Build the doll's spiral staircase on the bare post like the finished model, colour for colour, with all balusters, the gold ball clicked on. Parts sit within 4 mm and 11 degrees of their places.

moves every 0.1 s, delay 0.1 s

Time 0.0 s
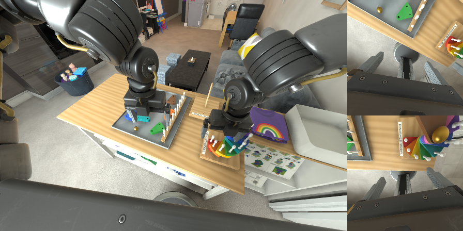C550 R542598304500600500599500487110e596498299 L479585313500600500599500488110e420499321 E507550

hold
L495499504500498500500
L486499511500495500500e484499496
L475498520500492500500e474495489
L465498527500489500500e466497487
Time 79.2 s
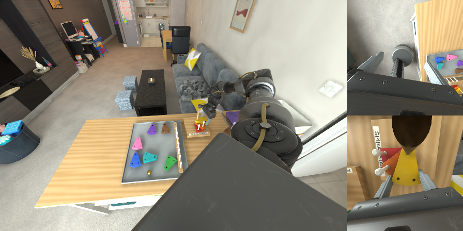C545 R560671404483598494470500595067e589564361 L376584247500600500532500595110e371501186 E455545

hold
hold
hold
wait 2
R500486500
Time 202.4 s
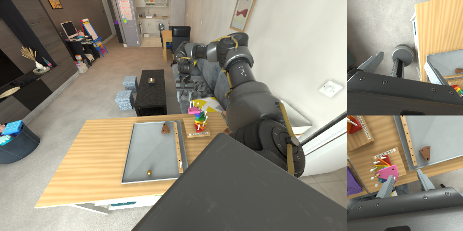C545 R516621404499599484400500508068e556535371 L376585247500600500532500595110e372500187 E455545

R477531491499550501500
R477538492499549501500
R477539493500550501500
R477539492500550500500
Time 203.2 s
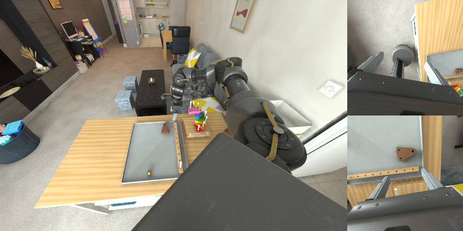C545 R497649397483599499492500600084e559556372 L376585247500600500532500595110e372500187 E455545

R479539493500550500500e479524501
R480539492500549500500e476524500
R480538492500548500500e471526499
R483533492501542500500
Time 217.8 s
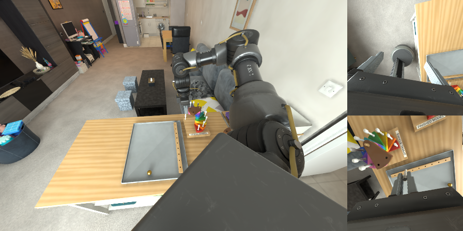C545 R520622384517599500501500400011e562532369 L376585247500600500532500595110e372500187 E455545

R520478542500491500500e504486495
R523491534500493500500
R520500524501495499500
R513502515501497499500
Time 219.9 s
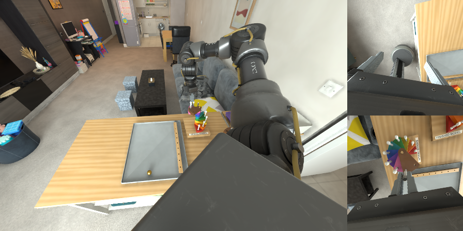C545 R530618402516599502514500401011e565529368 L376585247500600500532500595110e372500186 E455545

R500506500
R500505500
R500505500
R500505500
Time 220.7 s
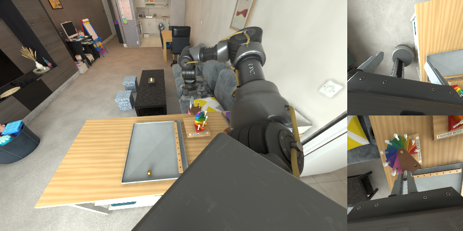C545 R530623402516599502514500401011e564531369 L376585247500600500532500595110e372500187 E455545

R500505500
R500505499
R500506499
R500506499
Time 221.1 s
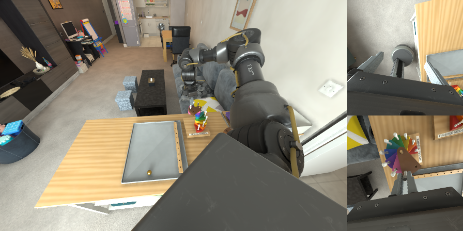C545 R530625402516599502514500401011e564532369 L376585247500600500532500595110e372500187 E455545

R500504500
hold
R500500500500499500518
hold
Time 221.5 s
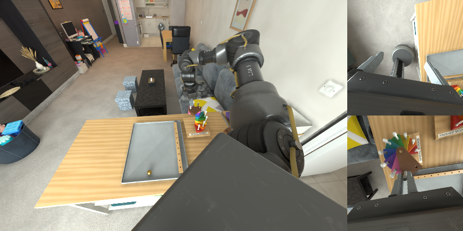C545 R530627402516599502514500401011e564533369 L376585247500600500532500595110e372500186 E455545

hold
hold
hold
hold
R500486499
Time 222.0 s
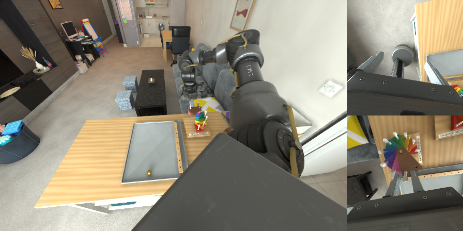C545 R530627402516599503515500401029e564533369 L376585247500600500532500595110e372500187 E455545

R498474496500502500500
R487472482500512500500e499484496
R476480466500522501503e492486498
R466497456500529501500
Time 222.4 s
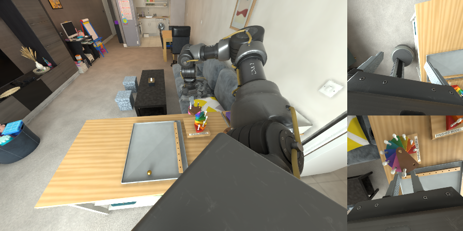C545 R528619399516599502509500400029e564529368 L376585247500600500532500595110e372500186 E455545

R461514454500533501506
R460528457499533501500
R459535460499532501506
R460538461500532501500
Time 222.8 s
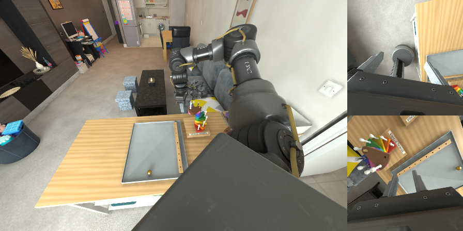C545 R513622382514599496466501406038e557530370 L376585247500600500532500595110e372500187 E455545

R460539460500532501503
R459538459500531502500e464522505
R458537459501531502500
R458536461501530501500
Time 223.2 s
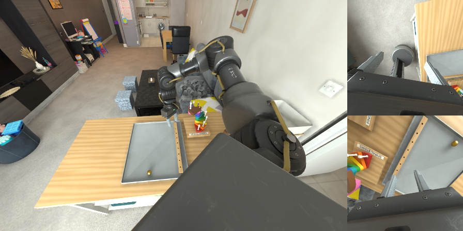C545 R497638365510599490428501430047e543539373 L376585247500600500532500595110e372500186 E455545

R457537460500530501500
R459536460500529501500
R461536458501530501500
R466535454501530501500
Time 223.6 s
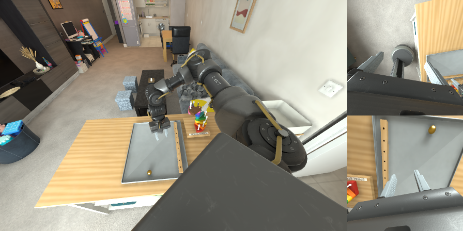C545 R480652349505599488406501465047e526551372 L376585247500600500532500595110e372500186 E455545

R473534451501529501500e464534488
R479533448501528501500e466533486
R484532448501527501500
R487527454501524501500
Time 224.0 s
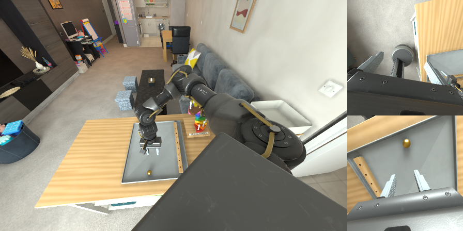C545 R468667330500599489400501506047e510565368 L376585247500600500532500595110e372500187 E455545

R490522463500519500500
R493515475500513500500
R496509485500508500500
R498504493
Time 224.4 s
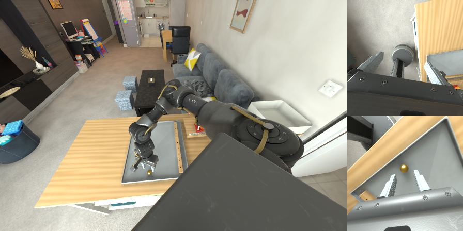C545 R464676314497599490406500534047e501577361 L376585247500600500532500595110e372500187 E455545

R500502498500501500500
hold
hold
R500499500
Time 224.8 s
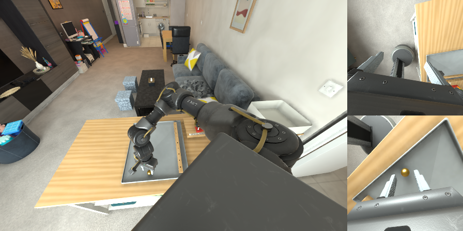C545 R463678312496599490407500537047e500579360 L376585247500600500532500595110e372500187 E455545

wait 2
R500500500
hold
R500504500
R501511499
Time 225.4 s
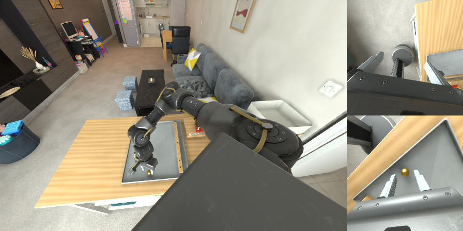C545 R463677312496599490407500537047e500578360 L376585247500600500532500595110e372500187 E455545

R501517499
R501518500
R500514500
R500511500
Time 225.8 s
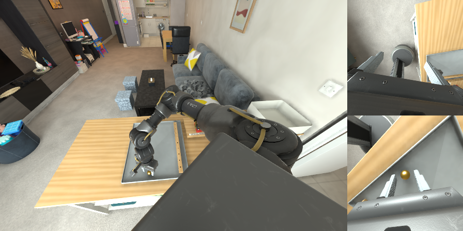C545 R463683312497599490407500537047e500583359 L376585247500600500532500595110e372500187 E455545

R500507500
hold
hold
R500500500500500500464
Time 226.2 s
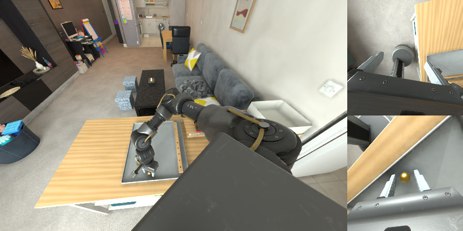C545 R463686312496599490407500537047e500585358 L376585247500600500532500595110e372500187 E455545

hold
hold
hold
hold
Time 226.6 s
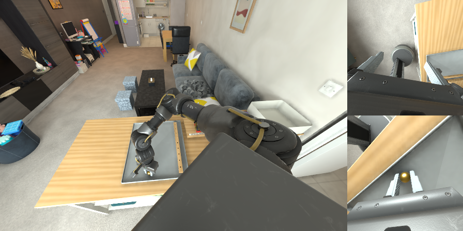C545 R463686312497599490407500537026e500585358 L376585247500600500532500595110e372500187 E455545

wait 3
R500486500e498488503
R501472503e500477508
R506464519500502500500e513470516
R512465536500504500500e528468522
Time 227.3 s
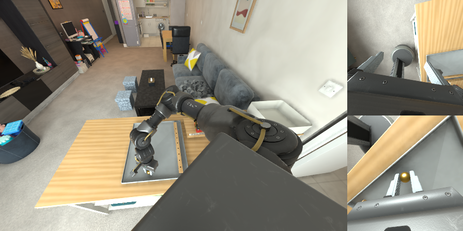C545 R463681312496599490407500537026e500581359 L376585247500600500532500595110e372500187 E455545

R516465550500506500500e539466524
R518467555500506500500e544467522
R521468556500507500500e547467519
R523467553500507500500e549470515
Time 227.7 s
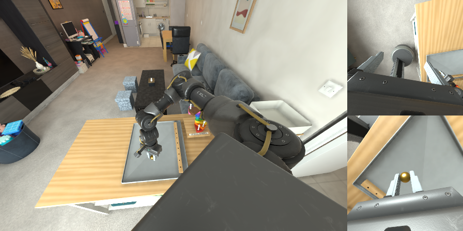C545 R469667330495599491410500543026e514567369 L376585247500600500532500595110e372500187 E455545

R530467548500506499500e551473511
R537467544500506499500e555474507 Le500499500
R543467540500506500500e559476503
R546468537500507500500e560480499
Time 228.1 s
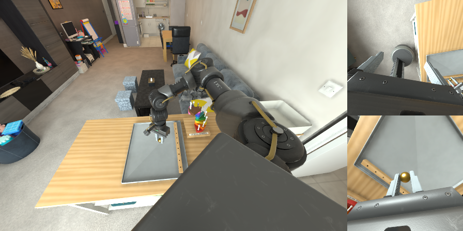C545 R481654351495599491414500552026e536556374 L376585247500600500532500595110e372500187 E455545

R547467536500507500500e559480495
R547467535500507499500
R546464534500507499500
R545465532500507499500
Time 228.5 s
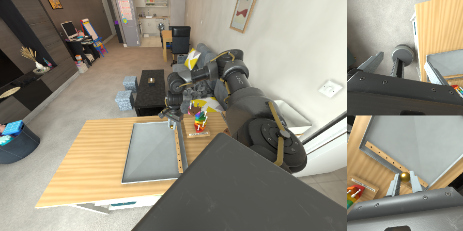C545 R500640366493599491420500560026e560548372 L376585247500600500532500595110e372500186 E455545

R546464532500507499500e544490485
R546464532500507499500e538487484
R545465532500507500500e532486484
R543467532501507500500e527487485
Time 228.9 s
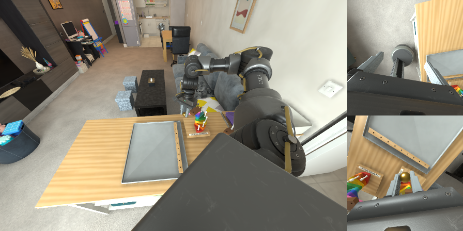C545 R519625379493599492426500567026e579543366 L376585247500600500532500595110e372500187 E455545

R542480536501507499500e517491490
R541497541500507499500e509498495
R536514540500507499500
R529525533501506499500
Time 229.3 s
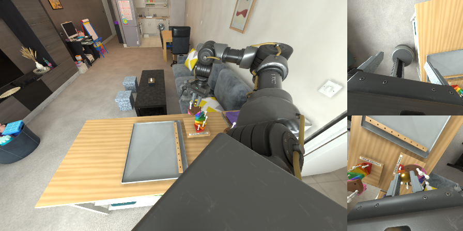C545 R536617394491599492433500574026e588540362 L376585247500600500532500595110e372500187 E455545

R520524523
R513517515501502499500
R505507508
R501502502
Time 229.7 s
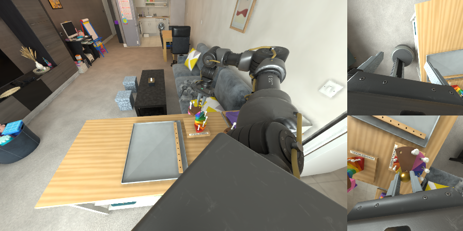C545 R545625403491599493438500578026e587543361 L376585247500600500532500595110e372500186 E455545

hold
hold
hold
R500505500
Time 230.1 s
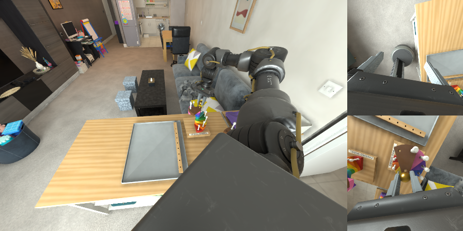C545 R546626404492599494438500578026e587543362 L376585247500600500532500595110e372500187 E455545

R500510500
R500512499
R499510500
R500508500
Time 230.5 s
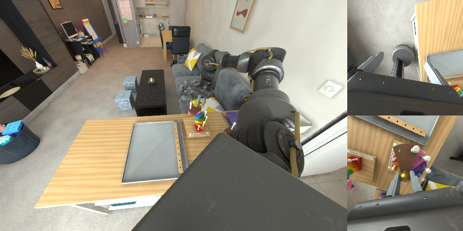C545 R545629404492599493438500578026e586544362 L376585247500600500532500595110e372500187 E455545

R500507500
hold
hold
hold
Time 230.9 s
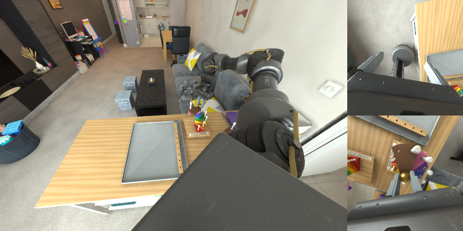C545 R545632404492599493438500578026e586545363 L376585247500600500532500595110e372500187 E455545

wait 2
R500502500
R500503500
R500503500
R500501500500500500512
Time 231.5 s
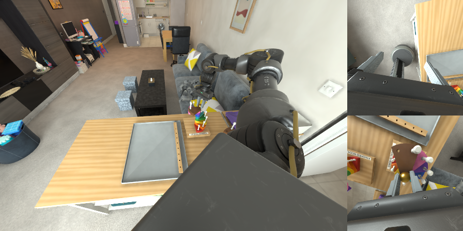C545 R545633404492599493438500578026e586545363 L376585247500600500532500595110e372500187 E455545

hold
hold
hold
hold
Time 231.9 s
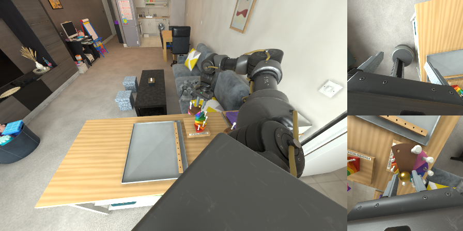C545 R545633404492599493438500578038e586545363 L376585247500600500532500595110e372500187 E455545

hold
R500490500501500499500
R500482500502500497492
R500483500504500495500
R500491500506500493500
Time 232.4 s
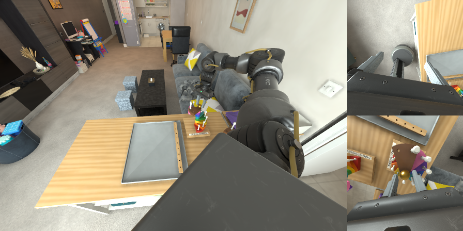C545 R545630404493600495438500578038e586544362 L376585247500600500532500595110e372500186 E455545

R500497500504500494500
R500499500
hold
R501500500500500500476
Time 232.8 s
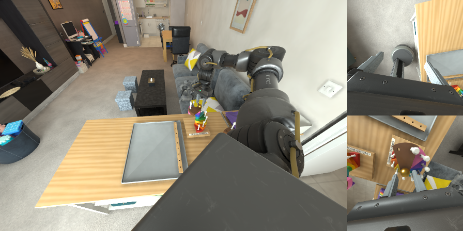C545 R545627404501600500438500578033e586543363 L376585247500600500532500595110e372500187 E455545

hold
hold
hold
hold
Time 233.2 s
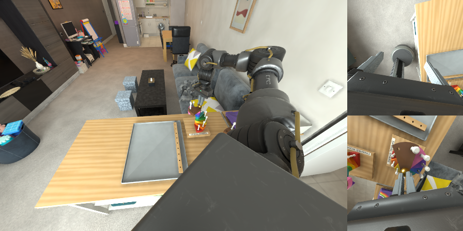C545 R545627404501600500438500578007e585543363 L376585247500600500532500595110e372500187 E455545

R500503500
R500505500
R500506500
R500506500
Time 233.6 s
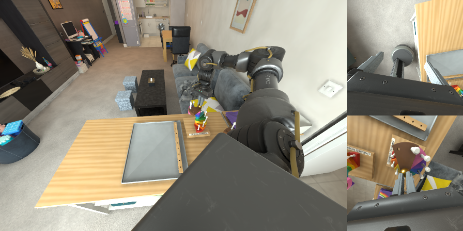C545 R546628404501600500438500578007e586543363 L376585247500600500532500595110e372500187 E455545

R500508500
R500509500
R500512500
R501514500
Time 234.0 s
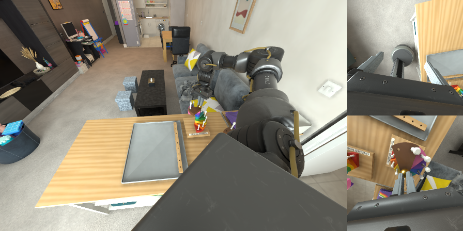C545 R545629405501600501438500578008e585544364 L376585247500600501532499595110e372500187 E455545

hold
R501513500
R501509500
R501504500
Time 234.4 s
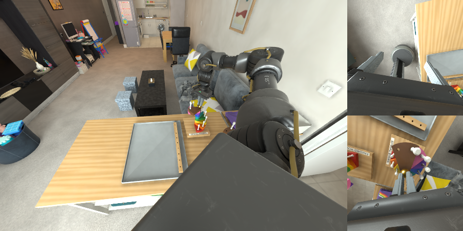C544 R545629406501600501438499578008e585544364 L376585247500600501532499595110e372500188 E455545

R501499500
R500495500
R500495500
hold
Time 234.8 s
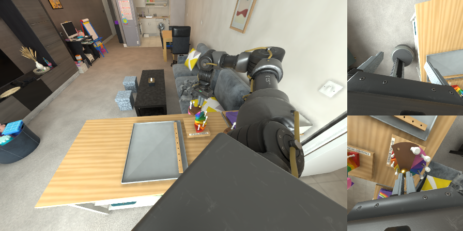C545 R546628404501600500438500578007e586543362 L376585247500600500532500595110e372500186 E455545

hold
R500499499
hold
R500500500500500500533
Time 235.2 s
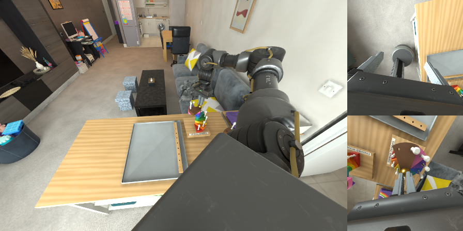C545 R546627404501600500438500578007e586543363 L376585247500600500532500595110e372500187 E455545

hold
hold
hold
hold
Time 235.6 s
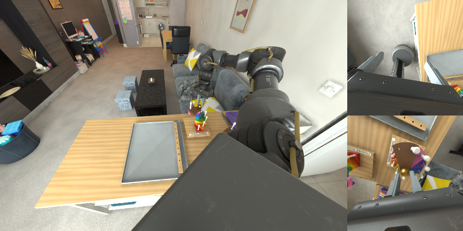C545 R546627404501600500438500578033e586543363 L376585247500600500532500595110e372500186 E455545

hold
R500503500500500500484
R500508500
R500512500
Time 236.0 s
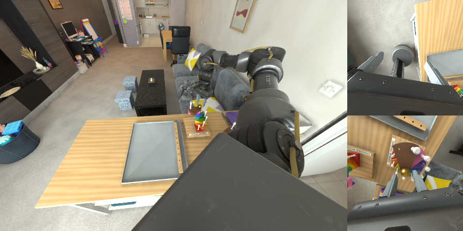C545 R546628404501600500438500578040e586543363 L376585247500600500532500595110e372500187 E455545

R500512500500500500505
R500511500
R501511500
R501510500500501500490
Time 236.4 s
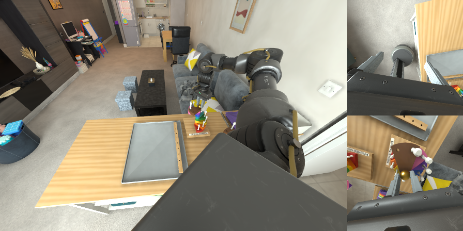C545 R545632405501600500438500578033e585545364 L376585247500600500532500595110e372500187 E455545

R500505501500500501471
R500501500
R500499499500500500500
hold
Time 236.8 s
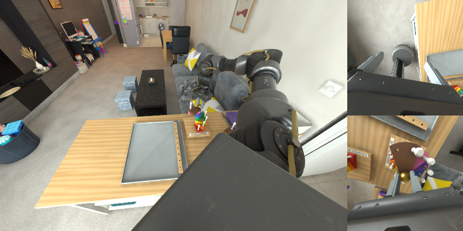C545 R545634404500600500438500578026e585545363 L376585247500600500532500595110e372500186 E455545

hold
R500498499
hold
R500497499
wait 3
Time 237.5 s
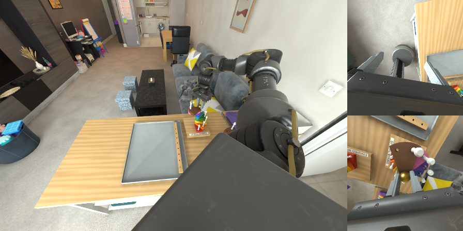C545 R546634404500600500438500579026e585545363 L376585247500600500532500595110e372500186 E455545

hold
R500498499
R500499499500500500518
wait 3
R500500500
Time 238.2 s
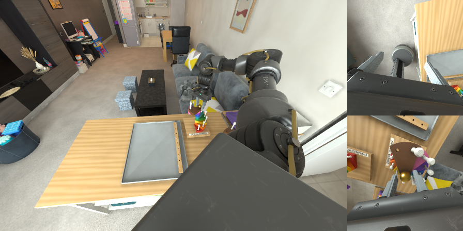C545 R545634404500600500438500578044e585545363 L376585247500600500532500595110e372500187 E455545

hold
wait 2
R500488500
R500476499e501489498
R500466499
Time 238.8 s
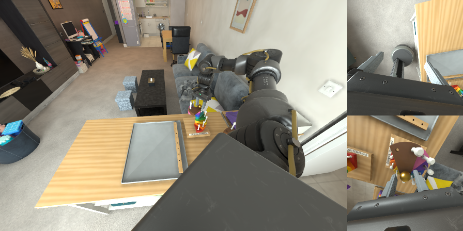C545 R546632404500600500438500579044e585545363 L376585247500600500532500595110e372500186 E455545

R500462499
R500462500
R500464500500500499526
R500471500
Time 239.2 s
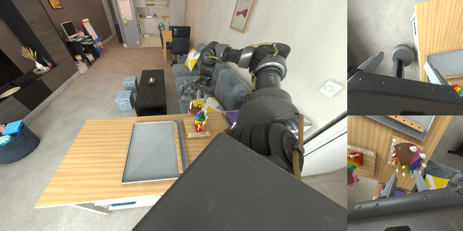C545 R545617404500600500438500579044e586539362 L376585247500600500532500595110e372500187 E455545

R500479500
R501490499
hold
hold
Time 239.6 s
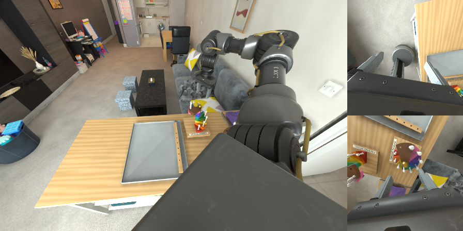C545 R546608404501600500438500578070e586531361 L376585247500600500532500595110e372500187 E455545

hold
hold
hold
hold
